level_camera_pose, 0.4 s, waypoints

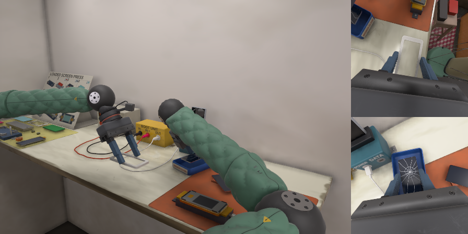R 76 383 949, 42 82 39, 68 1 -74, 49. L -147 347 830, 45 83 -33, -59 0 -81, 58. Camera 1297, 0 25 97, 100 0 0
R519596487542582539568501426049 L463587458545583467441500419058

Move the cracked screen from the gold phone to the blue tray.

R519596489544582537564501423039 L463587457545583467441500419048
